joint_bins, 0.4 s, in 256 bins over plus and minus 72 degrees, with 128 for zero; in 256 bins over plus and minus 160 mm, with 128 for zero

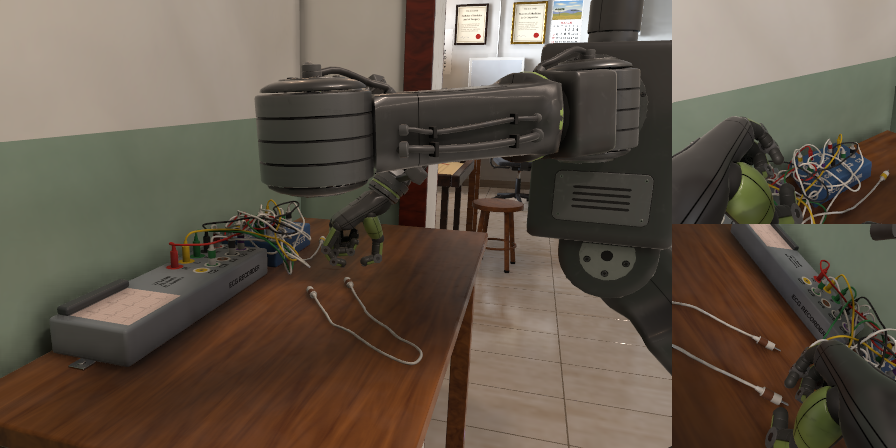R joints 85 30 -104 123 42 -60 76, 391 9 30, -5 8 -100, 84 55 0, 13, tips 17 27 107, 17 67 108, 7 44 74, -10 40 66, -21 39 60. L joints 85 56 -87 132 29 -48 101, 473 60 200, 28 -59 -76, -92 6 -38, 12, tips 17 -27 106, 18 -66 108, 7 -43 75, -10 -40 66, -21 -39 59. Torso joints 336. Base. Camera 33 881 333, 40 -89 -23, -91 -41 1

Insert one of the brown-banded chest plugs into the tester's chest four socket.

126 127 127 125 127 130 127 35 128 128 128 128 128 128 128 128 128 128 128 128 128 128 128 128 128 128 128 128 128 128 33 128 128 128 128 128 128 128 128 128 128 128 128 128 128 128 128 128 128 128
